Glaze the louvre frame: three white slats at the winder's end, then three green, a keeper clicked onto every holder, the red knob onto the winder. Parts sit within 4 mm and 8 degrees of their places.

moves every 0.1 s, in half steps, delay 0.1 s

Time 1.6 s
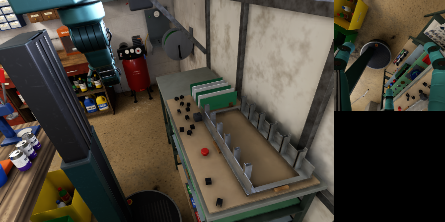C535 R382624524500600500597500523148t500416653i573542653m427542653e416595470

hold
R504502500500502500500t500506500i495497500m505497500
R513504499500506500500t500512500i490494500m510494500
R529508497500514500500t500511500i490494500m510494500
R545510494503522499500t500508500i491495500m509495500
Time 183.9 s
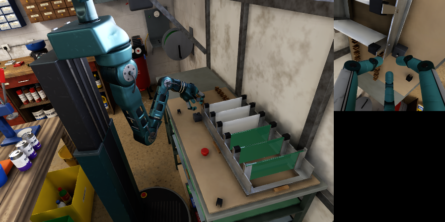C535 R518656480533589533406531512032t500476652i521512652m479512652e453653422

R436546576528518541500
R438548575526518542500
R441548572524518542500
R445548566521516539500
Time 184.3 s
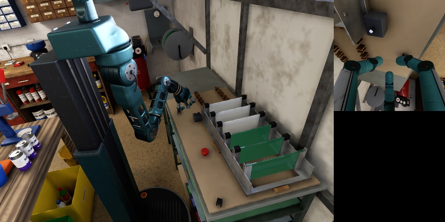C535 R504666497512587547404498528032t500476652i521512652m479512652e454652426

R454544555516512533500
R464538543513508525500
R478530527509506518500
R490524512
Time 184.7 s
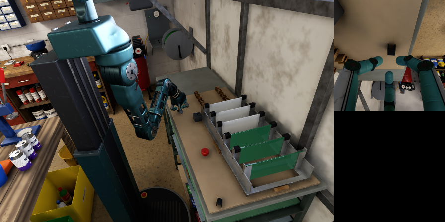C535 R495674507498583556409476534032t500476652i521512652m479512652e454652428

R498512505
R500506500501500502500
hold
hold
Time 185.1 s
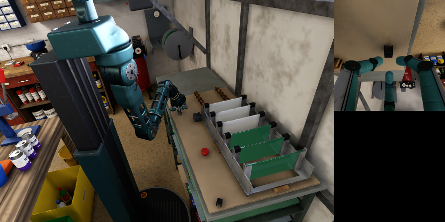C535 R493677509495582557411471535032t500476652i521512652m479512652e454652428

R502506499
R503512501
R503520501
R500524500
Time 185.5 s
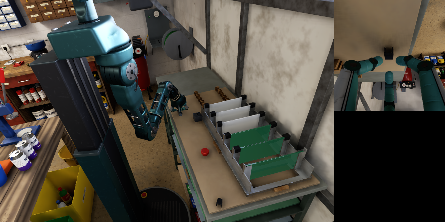C535 R494679509495582557411471535032t500476652i521512652m479512652e454652428

R499522498
R499516498t500503500i499499501m502499500
R500510500t500505500i494496501m507496500
R500506500t500505500i491495500m504498500
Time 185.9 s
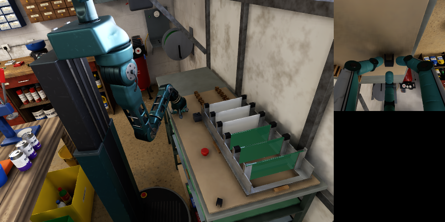C535 R494683509495582557411471535032t500476652i521512652m479512652e453652426

Rt500505500i495497500m505497500
Rt500501500i498499499m501499500
Rt500505497i494496496m506497497
Rt500509495i488493493m510494494
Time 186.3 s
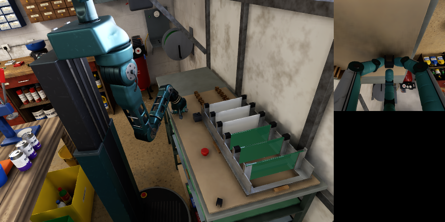C535 R494684509495582557411471535021t500480653i516510653m485509653e453652426

Rt500511495i486492492m512493493
Ri487492493
Rt500508497i489494495m505497498
R500490500t500507497i492495496m503498499
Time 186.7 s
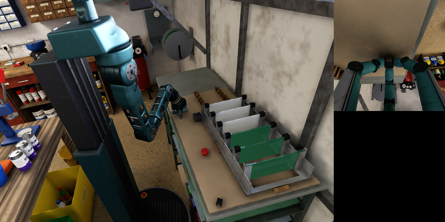C535 R494684509495582557411471535015t500482652i515509652m490506650e453652426

R503478497
R512462487499504498500i491494496m503498498
R522452473499506496500i491494496
R536446453496510495500
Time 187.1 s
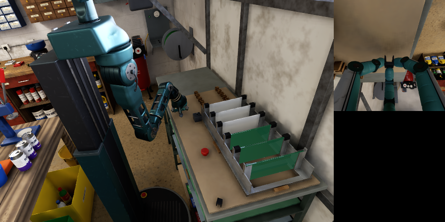C535 R496678507497582557411472537016t500481652i515509652m490506650e453652427

R548442438494514494500
R556442431494516494500
R559444428495518493500t500509496i490493494m505497497
R563446426495518491500t500510496i488492494m506496496
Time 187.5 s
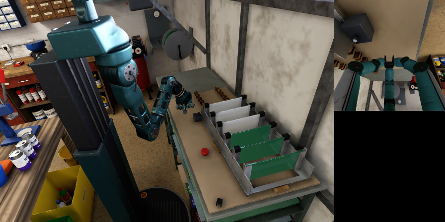C535 R504667496505584554414476545016t500481652i515509652m490506650e456652427

R563448426495518491500t500510495i488492493m507495495
R565452426495520493500i488492493
R565456426495520493500i488492494m507495496
R567460425495520493500i488492494m507495496
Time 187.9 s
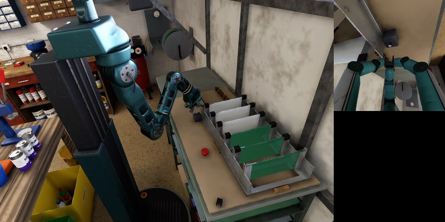C535 R520655478518585550421483559015t500482652i515509652m490506650e461651428

R570464424496522495500t500510496i488491494m507495496
R572472423499524496500t500508497i490492495m505496497
R572478423499524496500t500507498i492494496m503497498
R575482424499526498500t500507497i493493496m503497498
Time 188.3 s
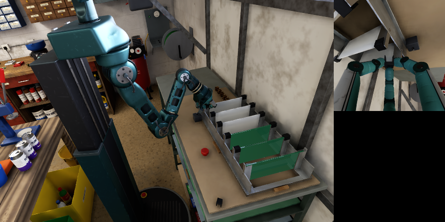C535 R535648461529585544431486571015t500481652i515509652m490506650e470649428

R577486424499528498500i493493496m503497498
R576490422500528500500i492493495m503497497
R574494422500528500500t500509496i491492494m505496496
R576496422502530499500t500508496i492493495m504497497
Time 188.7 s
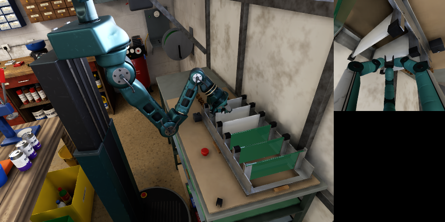C535 R552645444537585538446486583015t500481652i515509652m490506650e480646425

R576498422503532501500i492493496m504497498
R575500420503532501500i491492495m505496497
R573502420504530501500t500510496i490491494m506495496
R574504422504530501500i489490494m507495496
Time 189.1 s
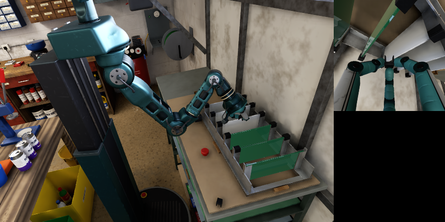C535 R568645427544584531466484593015t500482652i515509652m490506650e490641420

R574504422504532501500i489490494m507495496
R576504422504532499500i489490494m507495496
R575506420506532498500i489490494m507495496
R573506420508532497500i489490493m507494495
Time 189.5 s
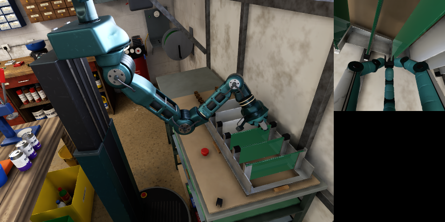C535 R585646410550584524488480597015t500482652i515509652m490506650e500635414

R574506422508530497500i489490494m507494495
R575508424508530497500i490490494m507494495
R572510427508530497500i490490494m507494495
R564512435507526495500i490490494m507494495
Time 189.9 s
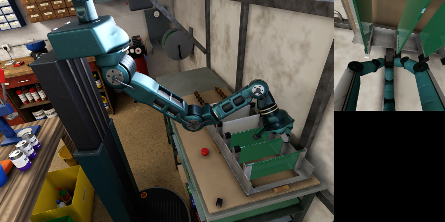C535 R601648393555582517509474596015t500482652i515509652m490506650e510626408

R551514448505520496500i490490494m507494495
R533514467503514497500i490490494m507494495
R517512483501508497500i490490494m507494495
Rt500509496i492491495m504496496
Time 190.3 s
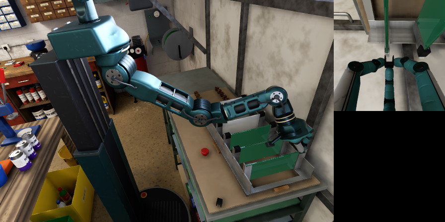C535 R610651383559580513521470593015t500482652i515509652m490506650e517616403

R502502499500502500500t500507497i494492497m502497498
Ri494492497m502497498
Ri494492496m503497498
Ri493492496m503497498
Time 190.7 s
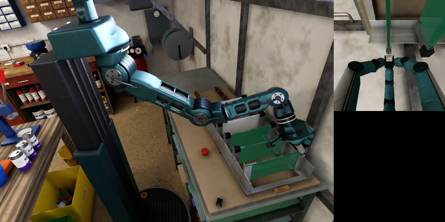C535 R611652382559580512522469593016t500482652i516509653m490506650e517615402

R500506500497498499500i493492496m502497498
R500512500i494492496m502497498
R498516501498498501500t500508497i494492496m502497498
R500518500i494492496m502497498
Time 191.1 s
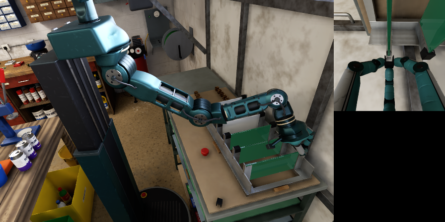C535 R611653382559580512521471593016t500482652i515509653m490506649e517616402

R500520500i494492496m502497499
R500520500i494492496m502497499
R497522499i494492496m502497498
R497524499i494492496m502497498
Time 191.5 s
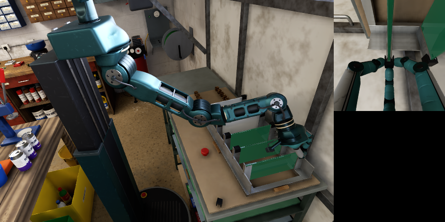C535 R611657382559580512521471593016t500482652i516509652m490506650e516617403

R496526499i494492496m502497498
R496532499t500508496i492491496m504496498
R496540499i491490495m506495497
R494544500t500509496i487492493m508495496
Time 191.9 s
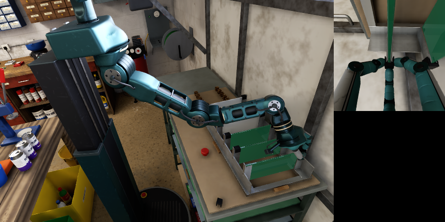C535 R610658382561579511520471593015t500482652i515509652m489506649e515618403

R494546500
R494548500
R494548500501500508500
hold
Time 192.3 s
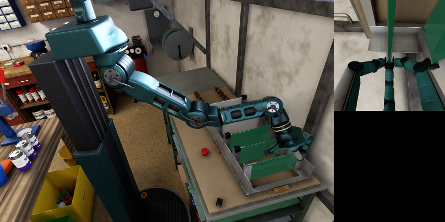C535 R610659382562577511520470593015t500482651i515509651m489507649e515619403

R494548500
hold
R494546500
R496530501
R500512500t500507497i490494495m506496497
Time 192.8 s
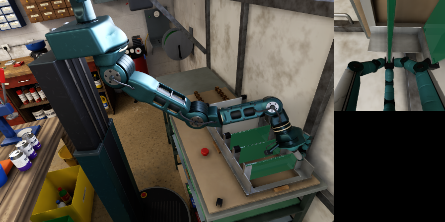C535 R610659382563577511520470593015t500482651i515509651m489507649e514619403

R503502501t500502499i497498499m502499499
R503494501t500499500i501500500m499500500
R501490502t500499500m498501500
R501488502t500499499i501501499m497502500
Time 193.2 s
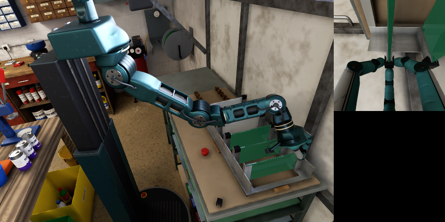C535 R610658382559580512521471593017t500481652i516509652m489506649e516618403

R500482500t500499499i501501499m497502500
R500476500t500498500i502501500m497502501
R497466499t500498500
R490460495498496501500i503501501m496502502
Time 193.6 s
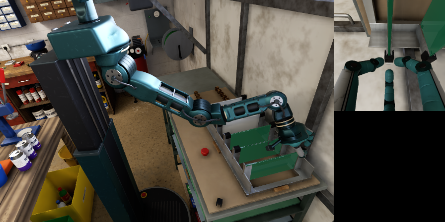C535 R611654382559580512521471593023t500478651i518510651m486508649e516617402

R471468485499490503500t500498501m495503502
R450482473498484505500i502501501m495503502
R429494462498476507500
R414502455498472507500t500499500i501501500m498501501
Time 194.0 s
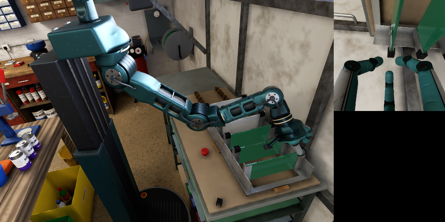C535 R603648378556581515513473595030t500476652i520512652m481511651e514619400

R406510451498470507500m498501501
R404514452498468505500
R405518453499466504500
R405522455499468504500
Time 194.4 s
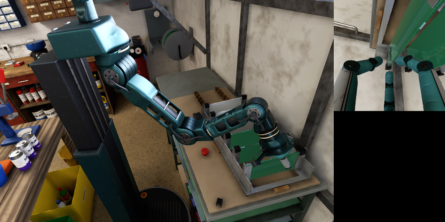C535 R585650370549584524496474597032t500475652i521512652m479512652e502629393

R404528458499468504500
R405532462501468502500
R405536466503470501500
R404540471503470501500
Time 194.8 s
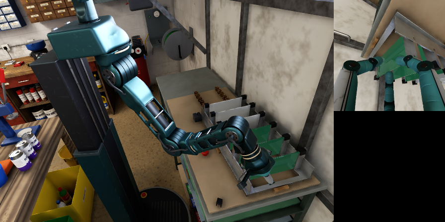C535 R562656360539585536471474592033t500475652i521512652m479512652e489637387

R403542473503470501500
R406546474504472499500
R408548476504474499500
R411550477504474499500
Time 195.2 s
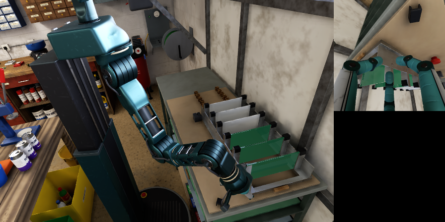C535 R541666355531584545452472583033t500475652i521512652m479512652e476643385

R425546480504478499500
R441542485504482499500
R463534492502490499500
R482524496500496500500
